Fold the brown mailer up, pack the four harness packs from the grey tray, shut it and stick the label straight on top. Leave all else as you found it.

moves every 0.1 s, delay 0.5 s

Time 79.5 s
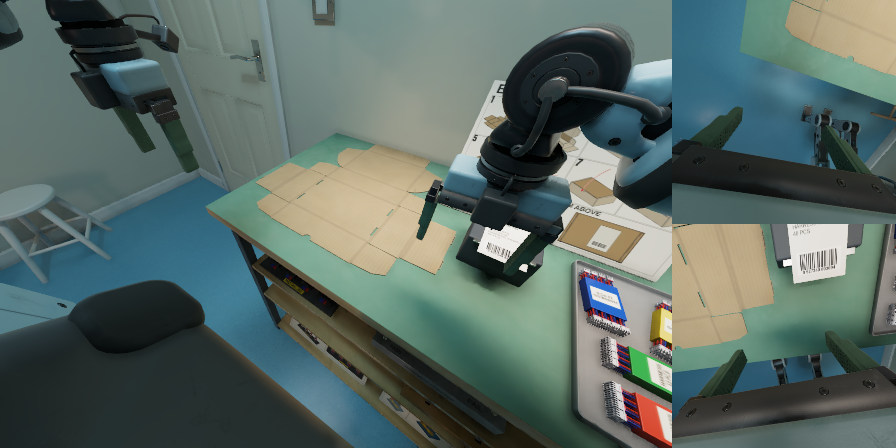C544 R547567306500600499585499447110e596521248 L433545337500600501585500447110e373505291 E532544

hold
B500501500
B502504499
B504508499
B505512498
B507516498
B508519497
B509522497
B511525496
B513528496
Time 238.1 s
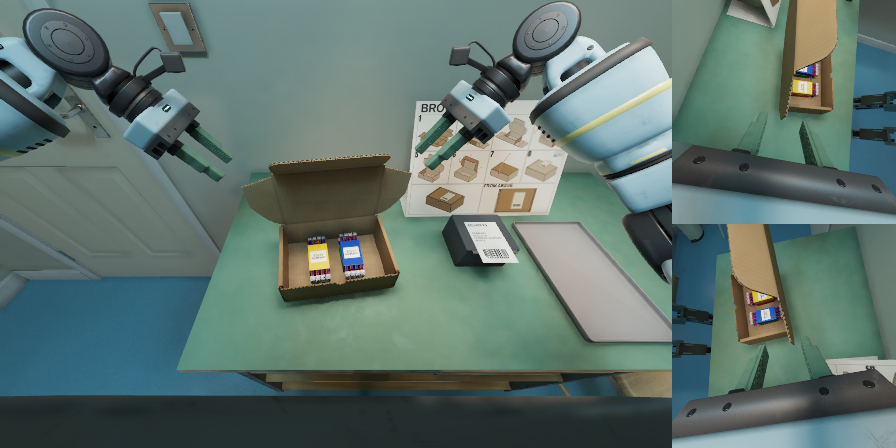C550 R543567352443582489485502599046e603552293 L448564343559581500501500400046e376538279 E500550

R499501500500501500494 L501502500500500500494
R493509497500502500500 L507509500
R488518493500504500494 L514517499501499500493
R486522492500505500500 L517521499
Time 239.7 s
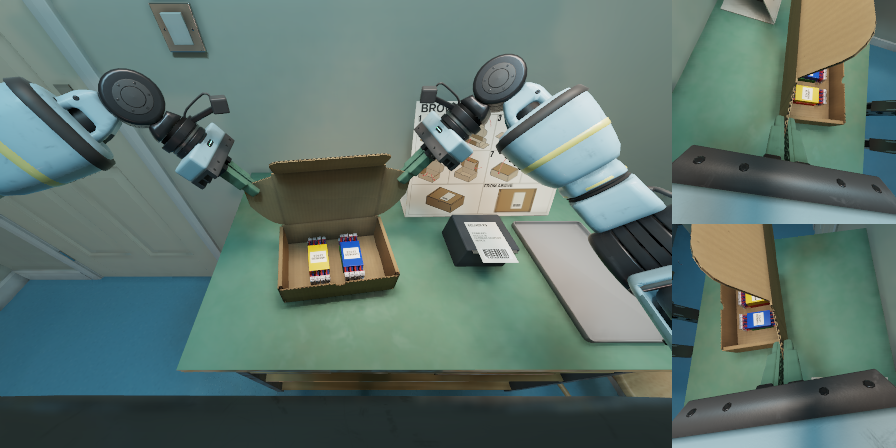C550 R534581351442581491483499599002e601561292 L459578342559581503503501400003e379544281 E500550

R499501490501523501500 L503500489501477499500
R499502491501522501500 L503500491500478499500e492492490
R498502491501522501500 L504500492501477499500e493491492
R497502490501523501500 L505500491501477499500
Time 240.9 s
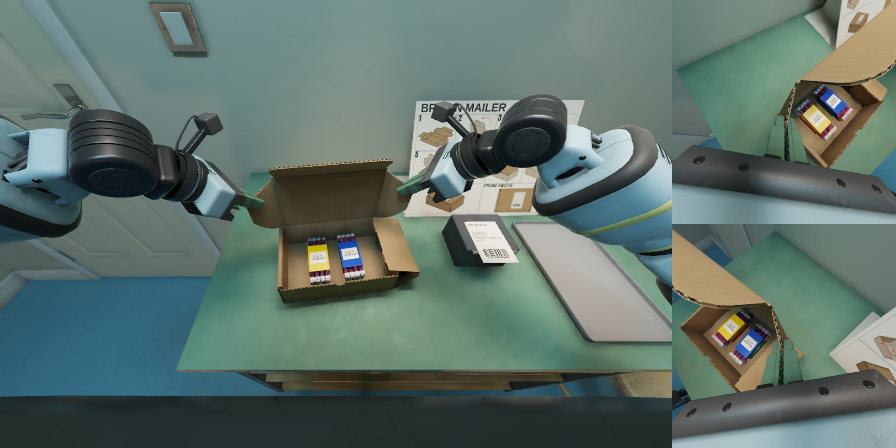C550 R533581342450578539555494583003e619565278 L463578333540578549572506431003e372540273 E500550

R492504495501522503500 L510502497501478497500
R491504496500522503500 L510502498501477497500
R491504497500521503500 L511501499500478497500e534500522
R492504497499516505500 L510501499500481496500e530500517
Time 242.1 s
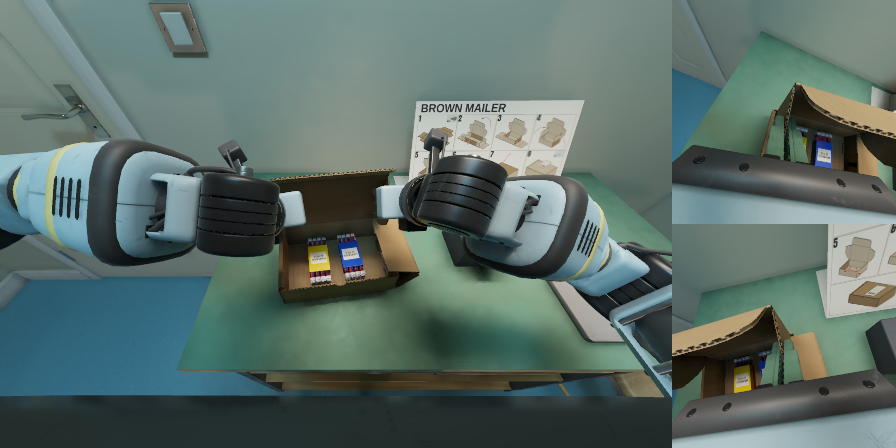C550 R526582335485572568599508513004e603575286 L472580328493572569598493517004e399542295 E500550

R498511488487488513504 L506510489492511483504e474509473
R498516486488488513504 L506515487492512484504
R499521485490488512504 L505520486493512486504
R500528483493488510504 L505527484496512488504
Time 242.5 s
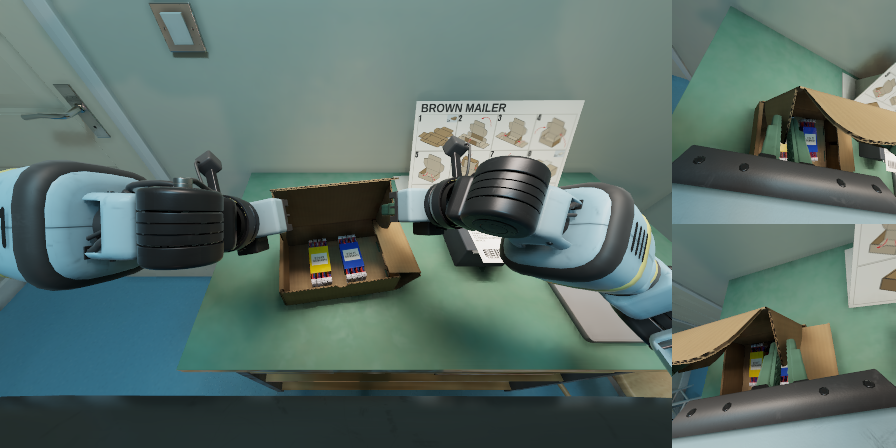C550 R526584332460571558592529528011e614577277 L473581325521571567596472499011e385548286 E500550

R502534483498489508504 L505533482500511491504
R502538486502490506504 L503539485503510495504
R501531491506492507494 L502539489505508497504
R501513496505496504500 L500516495505504498495
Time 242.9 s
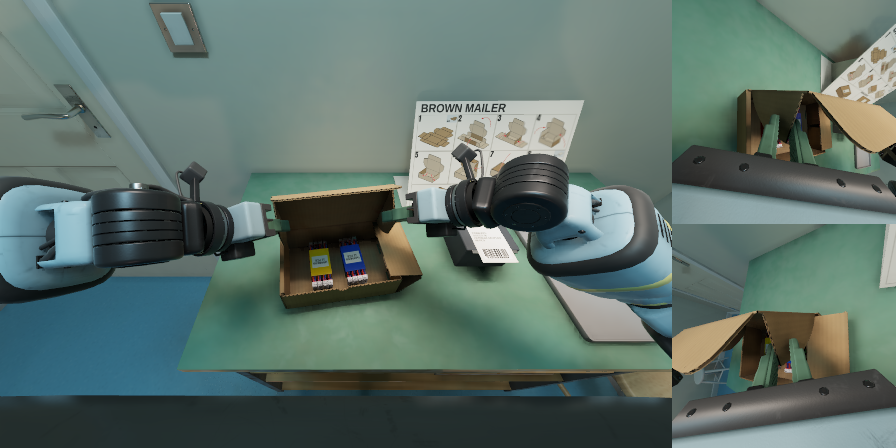C550 R526586328439567542579549536018e620578270 L475583322547567557586451487017e374551275 E500550

R501504497502498501497 L499504496502502499494
L500500500500500500496
R500501501500500500497
L500501501500500500497
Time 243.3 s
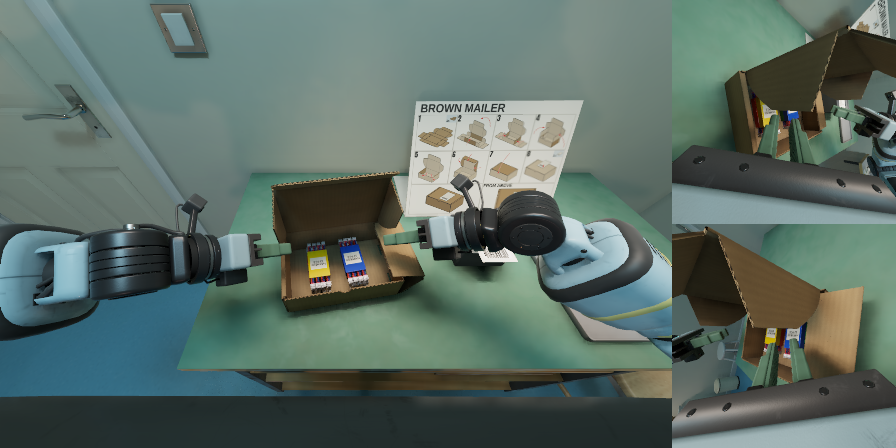C550 R526598320424558530564559548015e626584255 L476594314565557549575440471019e366560262 E500550

hold
hold
R503496500498504492506 L498499500497498506500
R506493501496508483508 L495498500494495512507
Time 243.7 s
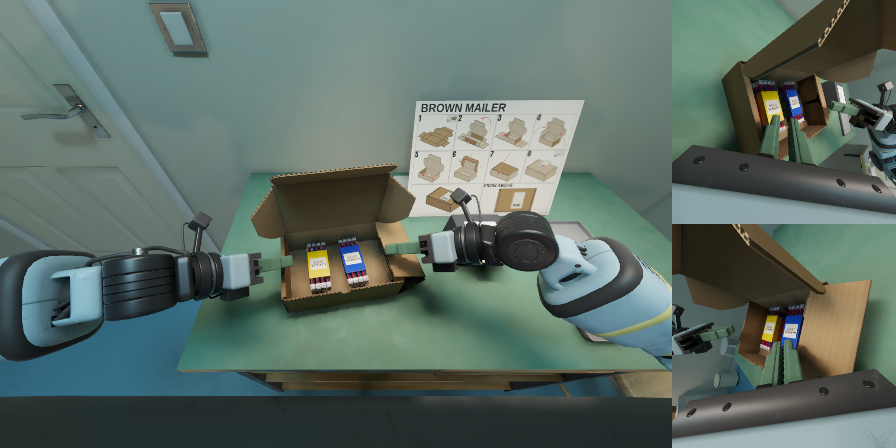C550 R526600319422555530562559552000e627584254 L476597313567555550573440467006e366561262 E500550

R508491502496509480500 L495499500493493515500
R508492502496509481521 L496502500493491516510
R508496502497509481500 L497505502495489517500
R508501503497508482532 L498507503499487517508
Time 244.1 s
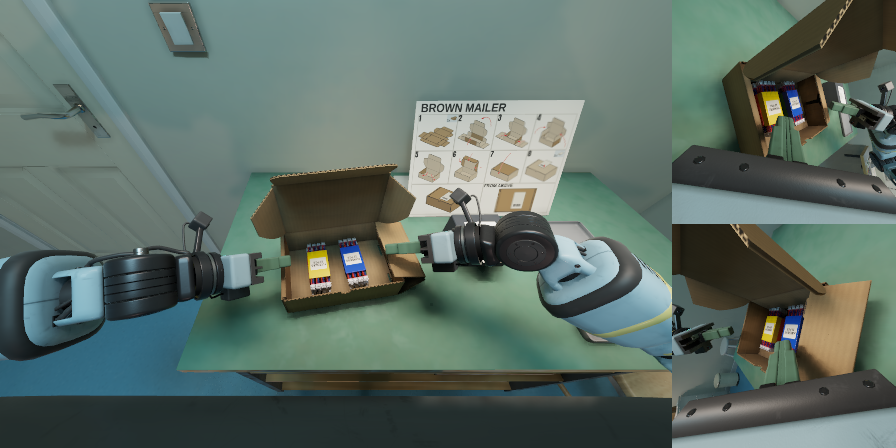C550 R527600319423557530563558551000e627583256 L476597313566556550574441468000e367560263 E500550

R507504503496508484500 L498507503502487516500e532500533
R507505503497507485535 L498505503504487514508
R507505503497507486500 L498506503503488514500
R506505504497507486534 L499507503500489515507
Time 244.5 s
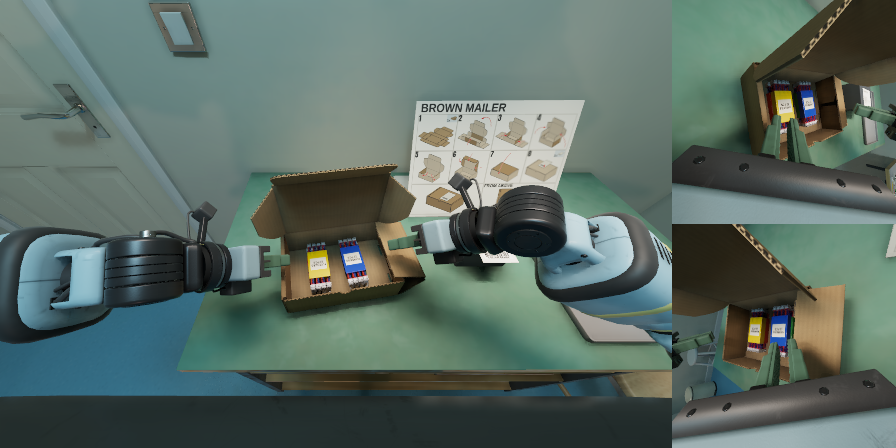C550 R529596320444575535581542540020e623580264 L474597313549572550587454480013e372558271 E500550

R506505504497506485500 L499507503497489515500
R506504503497506486500e485488518 L498506502497490514500
R504502502498504492500e493490510 L498503501499494509500
Re498496503 L500501500
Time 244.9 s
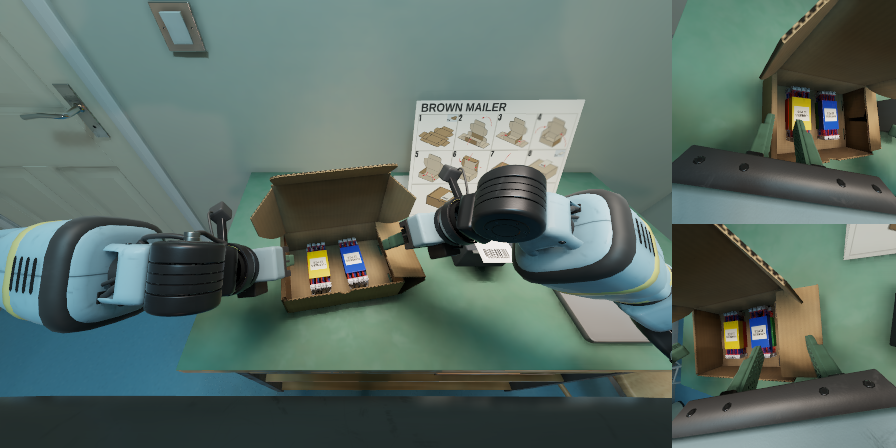C550 R533597321471589536594519527073e615576276 L473599314518579558598478500029e388559287 E500550

hold
R499501499500500500500
hold
R500503500 L500502501500500500497
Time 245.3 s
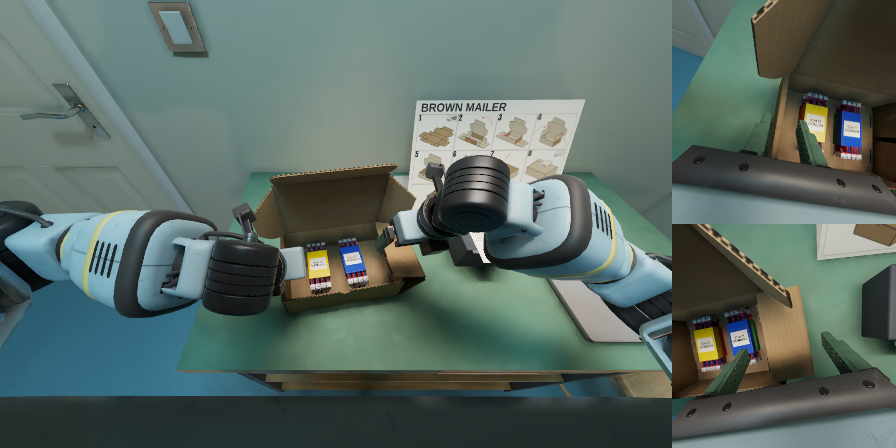C550 R535599323492594534598502518100e609573282 L472602315494582557599497514036e399559294 E500550

R500514503 L498512506
R500527506 L497523511500500500495
R499533508 L497527512e496509496
R499533508 L498526509500500499497e497509496
